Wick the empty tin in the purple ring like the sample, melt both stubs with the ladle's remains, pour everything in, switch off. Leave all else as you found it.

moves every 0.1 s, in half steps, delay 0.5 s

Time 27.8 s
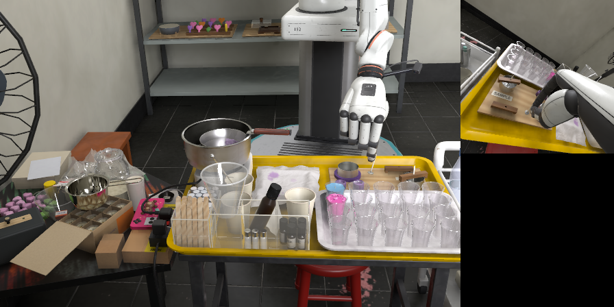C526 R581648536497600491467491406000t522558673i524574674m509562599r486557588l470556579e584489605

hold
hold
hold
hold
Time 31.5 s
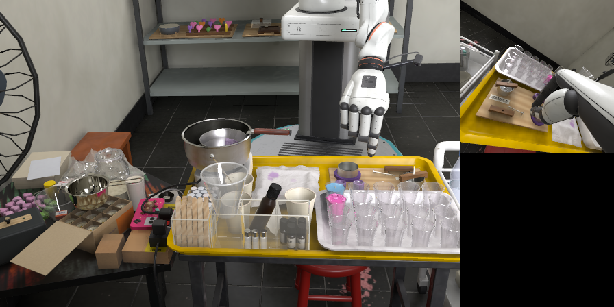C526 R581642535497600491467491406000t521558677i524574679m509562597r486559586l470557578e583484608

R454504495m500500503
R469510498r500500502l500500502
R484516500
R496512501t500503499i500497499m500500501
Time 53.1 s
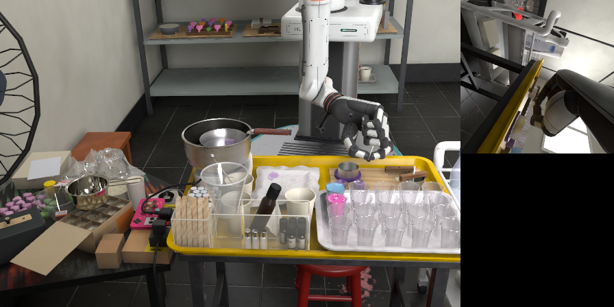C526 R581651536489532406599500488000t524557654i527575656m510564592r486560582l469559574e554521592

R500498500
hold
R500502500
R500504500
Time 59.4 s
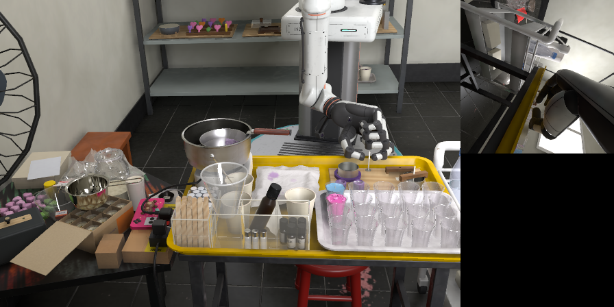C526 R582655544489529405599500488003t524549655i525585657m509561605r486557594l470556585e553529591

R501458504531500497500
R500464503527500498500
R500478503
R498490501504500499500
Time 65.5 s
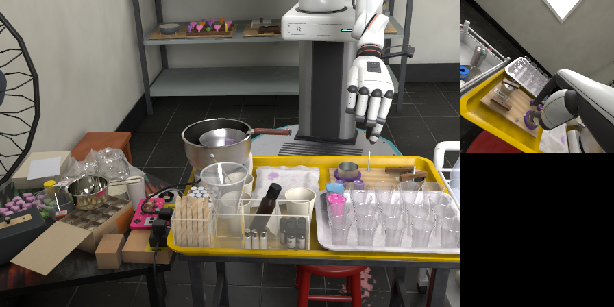C526 R582636539487598483491482402006t521547677i522586679m509562606r486557594l470556585e583479612

R498504501502508496500
hold
hold
hold
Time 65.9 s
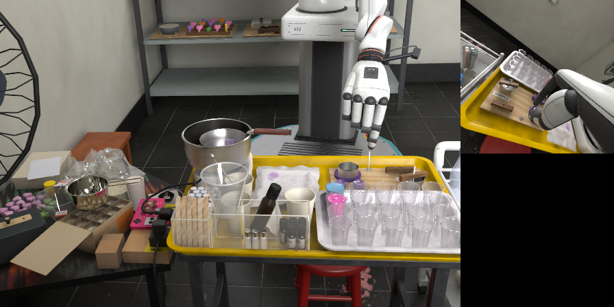C526 R582639539494599490474488404006t521547677i522586679m509562606r486557594l470556585e583481611

hold
R497498503
hold
hold
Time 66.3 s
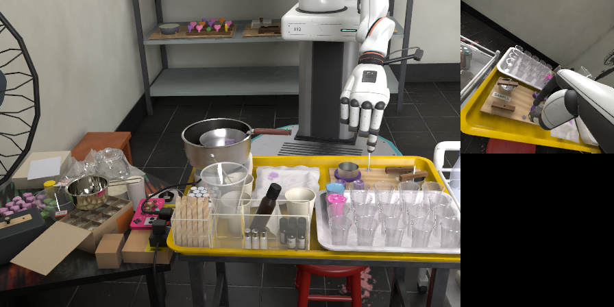C526 R582641539497600492467491406006t521547677i522586679m509562606r486557594l470556585e584482610

hold
R495504504
R494512508
R495516507
R497514505
R497514503
R498516501
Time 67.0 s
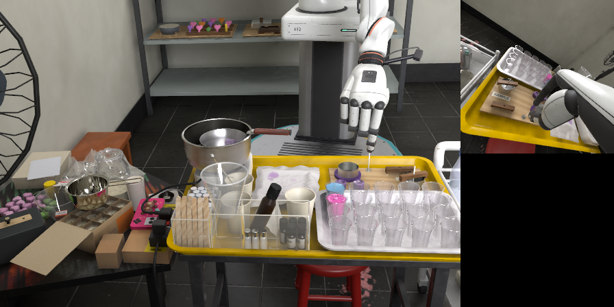C526 R581641539497600492467491406006t521547677i522586679m509562606r486557594l470556585e583482610

R500516500
R500514503
R500508503
hold
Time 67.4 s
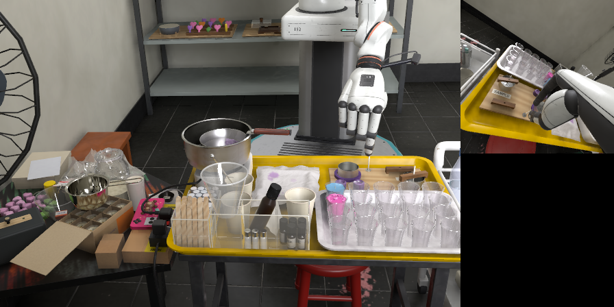C526 R581644540497600492467491406006t521547677i522586679m509562606r486557594l470556585e583484608

hold
hold
Rt500506500i501494500
R500498500
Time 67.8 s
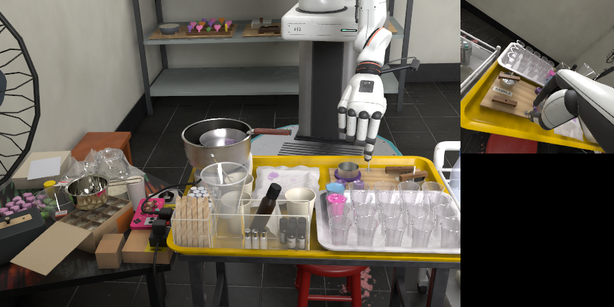C526 R581648540497600492467491406006t521547677i522586679m509562606r486557594l470556585e584487606

Ri501493500
Rt500505500i500493500
Rt500505500i500494500
Rt500505500
Rt500501500i501496499
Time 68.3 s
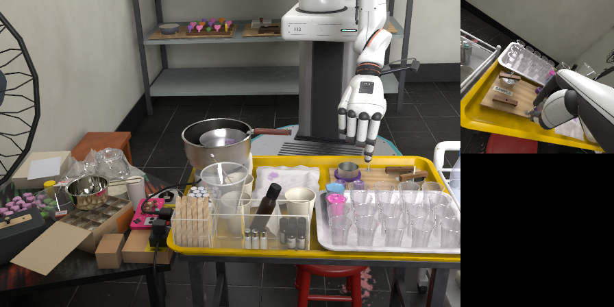C526 R581648540497600492467491406002t521549677i523583679m509562606r486557594l470556585e584487606

Rt500503499i501493498m500500498r500500498l500500498
Ri501494498m500500496r500500496l500500497
Rm500500495r500500496l500500496
R498496501m500500496r500501496
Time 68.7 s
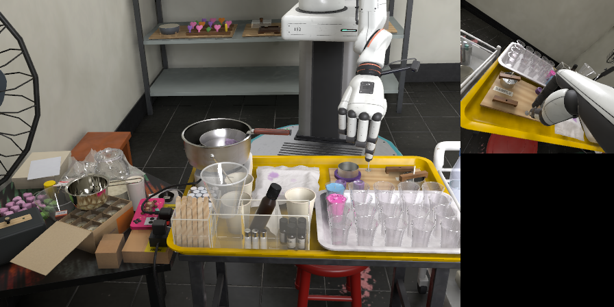C526 R581648540497600492467491406000t521555677i523577679m509562606r486557594l470556585e584488606

R498484501
R498472501
R500460500i501496499m500500498r500501498l500501499
R497454500
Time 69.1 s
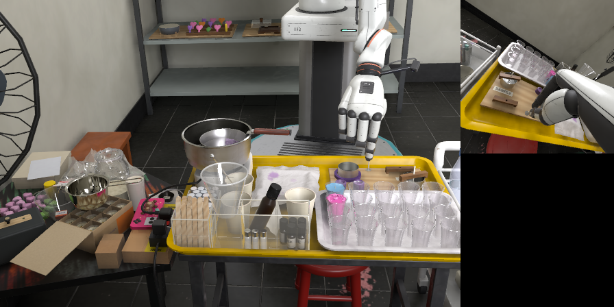C526 R581648540497600492467491406000t521554677i523574679m509562603r486557591l470556582e584488606

R486460496
R471474491
R460488484
R455494481
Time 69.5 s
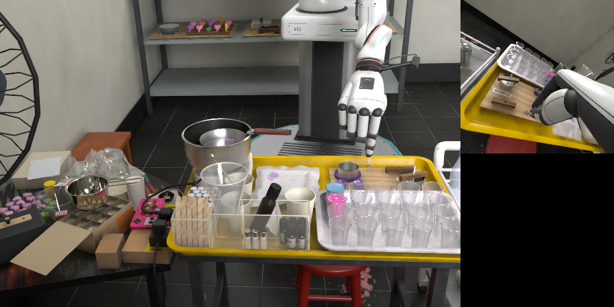C526 R581645540497600491467491406000t521555677i523574679m509562600r486558589l470556580e583485607

R452498481
R454502484
R468510488
R485514495
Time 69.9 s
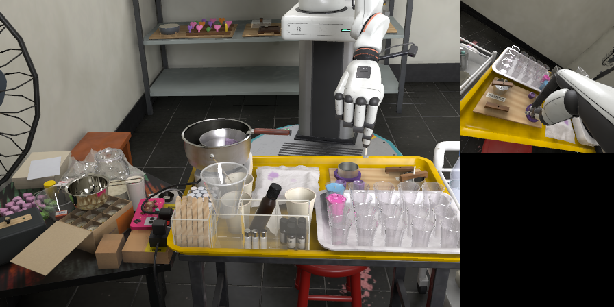C526 R577638538497600491467491406000t521555677i524575679m509562598r486558587l469557579e581479612

R494510500t501504499
hold
hold
R500498503
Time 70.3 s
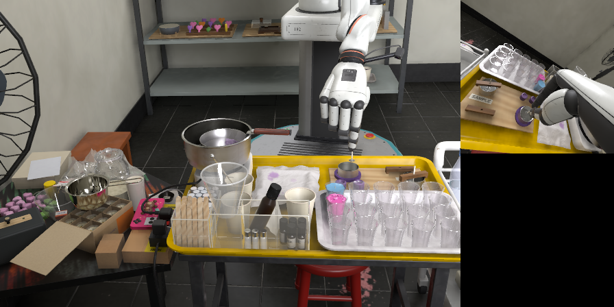C526 R567638534497600492467492406000t521555677i524575679m509562598r486558587l469557579e574480610

R500500503
R498508501
R500516500
R498520501
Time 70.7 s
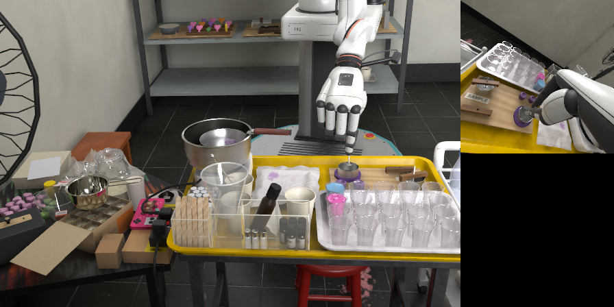C526 R566640533497600492467491406000t522555677i524575679m509562598r486558587l469557579e573482608

R498520501
R498520501
R500516503
R500508503
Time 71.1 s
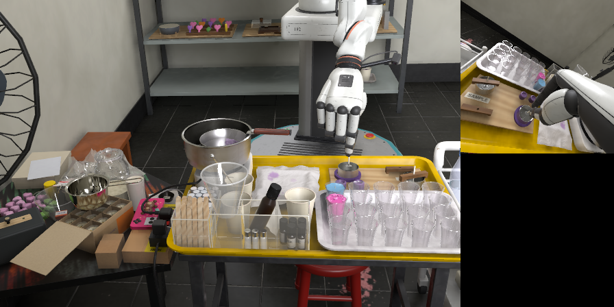C526 R566642533497600492467491406000t522555677i524575679m509562598r486558587l469557579e573483608

hold
hold
Rt501503499i500497499
Rt500501500i500499500
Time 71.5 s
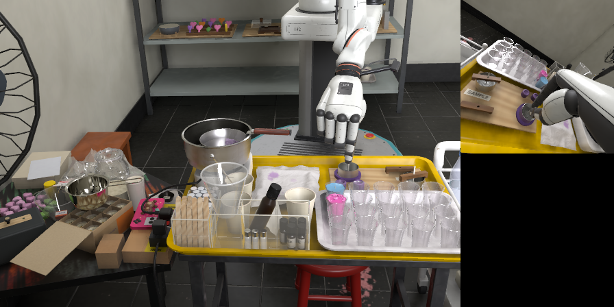C526 R566647533497600492467491406000t522555677i524575679m509562598r486558587l469557579e573487605

Rt500499500i500501500
Rt500498500i500501500
Rt500498500i500502500
Rt500497500i500503500
Rt500495500i499507500m500500501r500500501l500500501
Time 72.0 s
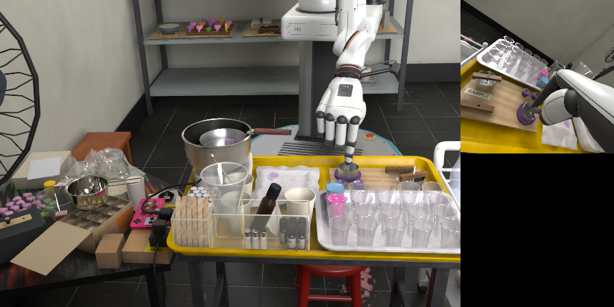C526 R566647534497600492467491406000t522555677i524575679m509562598r486558587l469557579e573488604

Rt500490499i498511499m500500504r500500503l500500502
Rt500492499i498510499m500500503l501499504
Rt500496500m500500503r500500503
Rm500500503r500500503l500500502
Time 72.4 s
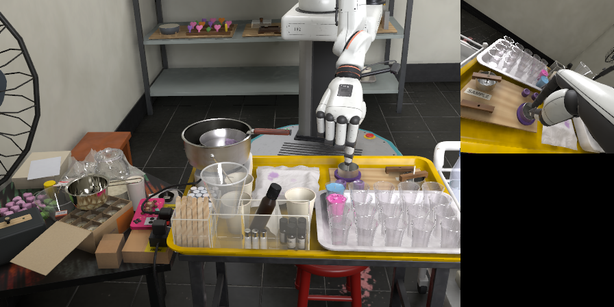C526 R566647533497600492467491406000t522553677i523576679m509562598r486558587l469557579e573488604

Rl500499502
R498496501m500500503r500499502
R498482501
R501466502
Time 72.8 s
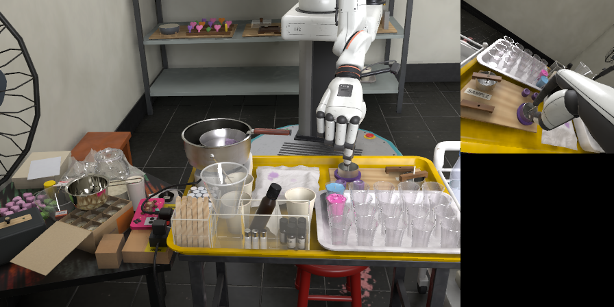C526 R566647533497600492467491406008t521545676i522585678m509562601r486558590l469557581e573488604

R511456501500496500500
R525460505503490500500
R548474504503482500500
R568490505506476500500
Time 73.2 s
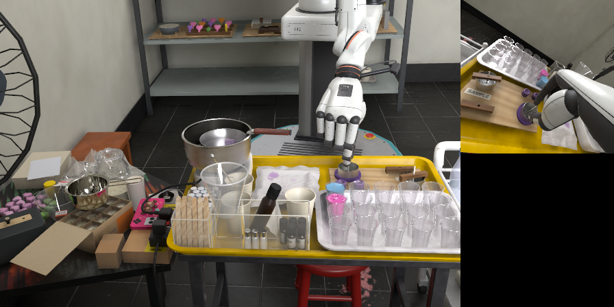C526 R566647533497600492467491406010t522544677i522588678m509562604r486558593l470555585e573488604

R580500507506472500500
R580502505504474499500i501500500m499500500
R575510504505480496500
R566518503505486496500
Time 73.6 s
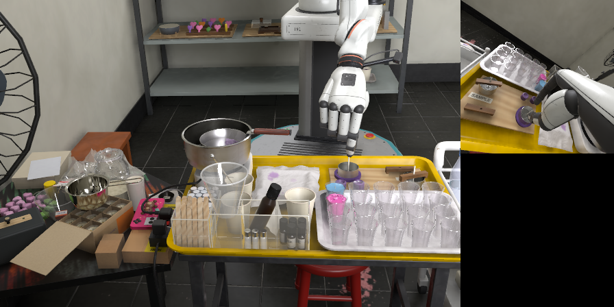C526 R569639534497600492470491405010t521544677i522589678m509562606r486557593l470555585e574481609

R555524505502492496500
R541522504
R521510503
R507502502
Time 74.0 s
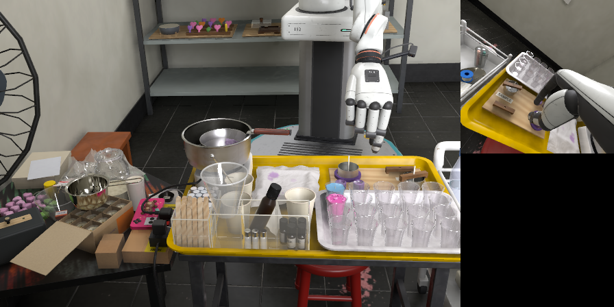C526 R585639535498600495489495401010t521544677i522589678m509562606r486557593l470555585e580481610

hold
hold
R498522501
R497542500
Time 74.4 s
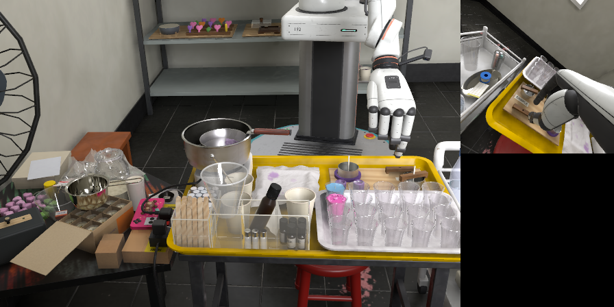C526 R597644535499600497495497400010t521544677i523589678m508562606r486557593l470555585e586484608

R497546500
R499534498500498500500
R500528500
R498524501
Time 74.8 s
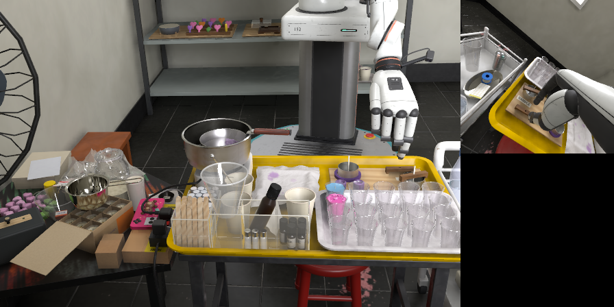C526 R598644535500600497495497400010t521544677i523589678m508562606r486557593l470555585e586485608

R500514503
hold
hold
Rm499500500
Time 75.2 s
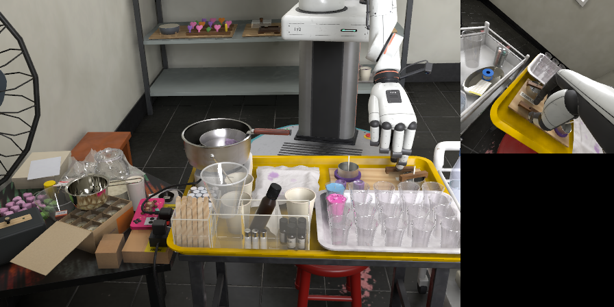C526 R598653535500600497496497400010t521544677i523589678m508562606r486557593l470555585e587492603

hold
Rt500500499
R498498501
Rm499500500
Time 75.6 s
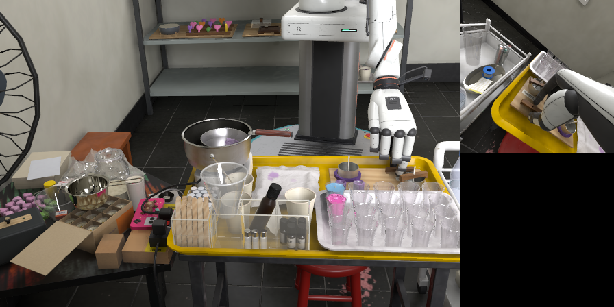C526 R598657535500600498496498400010t521544677i523589678m508562606r486557593l470555585e587495602

Rt500501500
Rt501506499i501495499m500500498r500500499l501501498
Rt501513497i501488497m501499495r500500496l501501496
hold
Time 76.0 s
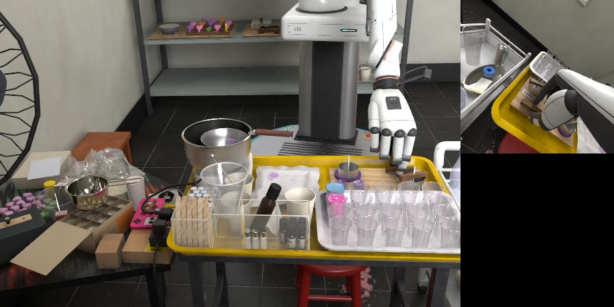C526 R598657535500600498496498400010t521544677i523588678m508562606r486557593l470555585e587495602

Rt500504499i500496499m501500495r500500496l501501496
Rt500503499i499497499m501500495r500500496l501501496
Rt501504499i500496499r499500496
Rt501505499m500500496r499501496l500501497
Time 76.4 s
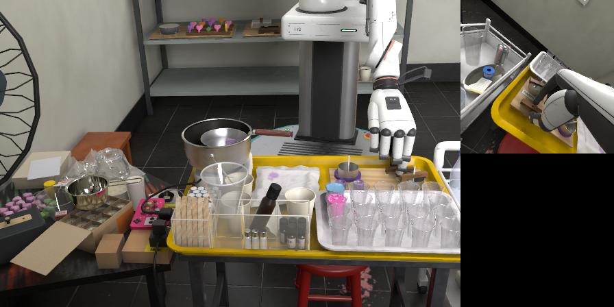C526 R598657535500600497496497400008t521545676i523587678m507562605r486557593l470555584e587495602

Rm500500496r500501496l500501497
Rm500500496r500501496l500501497
R498494501t500506499i500495499m500500496r500501496l500501497
R498478501m500501496l500501497
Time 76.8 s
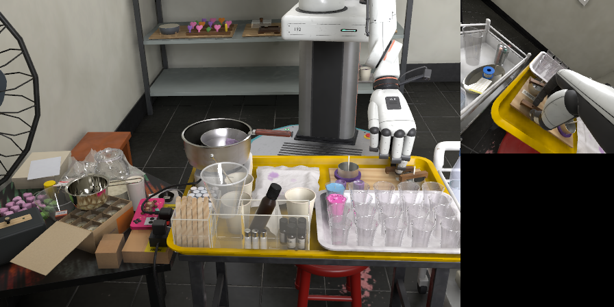C526 R598657535500600497496497400000t521551675i523582677m509562599r486557588l470557579e587495602

R501458502r499502498
R501436502498502501500t501507498i501493498m500501497l500501499
R497426503500504503500m500501498r499502499
R491434502500510500500r500502499
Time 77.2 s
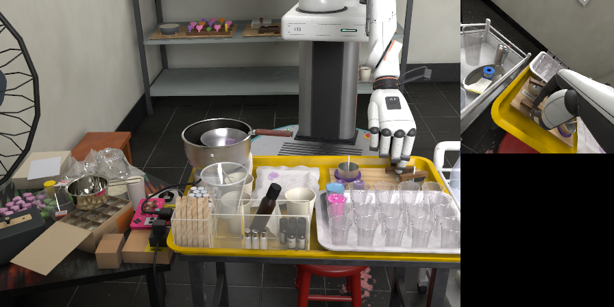C526 R598657535500600497496497400000t522551675i523582677m509562594r486558583l470558575e587495602

R486452502502518499500
R479474503502526499500
R476490500500530500500
R474498501500534500500
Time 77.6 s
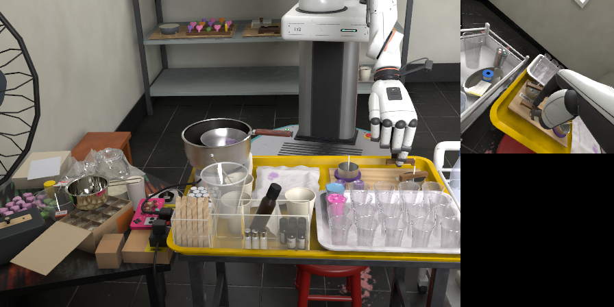C526 R598648535500600497495497400000t521552675i523582677m509563590r486560580l469559572e587488606

R474500501500536500500
R473498502501536502500
R473500502500534503500
R473500502500536503500
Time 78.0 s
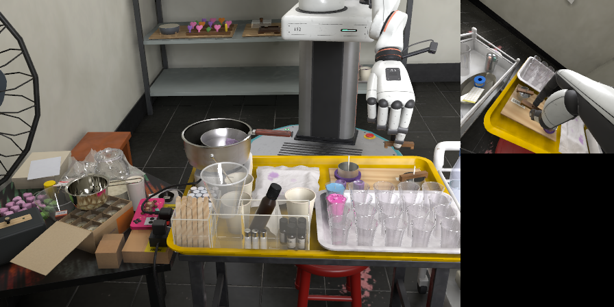C526 R595638535500600497483497402000t521552675i523582677m509564589r486561579l469560572e586480612

R473500502501536502500
R474500501501536502500
R473500502500536503500
R474498501500534503500
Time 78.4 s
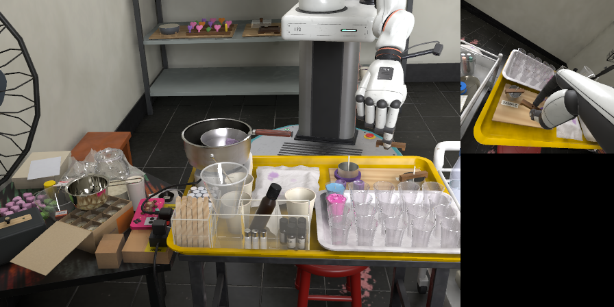C526 R590638535500600497458497409000t521552675i523582677m509564589r486561579l469560572e588481612

R473498499501534502500
R472500501501536502500
R473500502501536502500
R474498501501536502500
